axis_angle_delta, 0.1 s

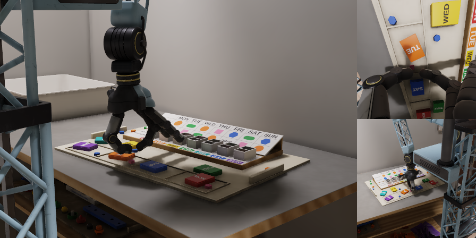R 412 82 840, 7 -2 -100, 95 -29 7, 13, tips 0 -19 158, 30 125 157, 0 17 160, -30 124 157. Camera -504 -773 1199, 77 60 -22, 61 -79 0

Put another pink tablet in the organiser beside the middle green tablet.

position: -0.8 0.2 -0.6; rotation: 0.00 0.00 1.00 2.5; gripper: 1.4; thumb: 0.0 -0.1 0.0; index: 0.0 -0.1 0.0; middle: 0.0 -0.1 0.0
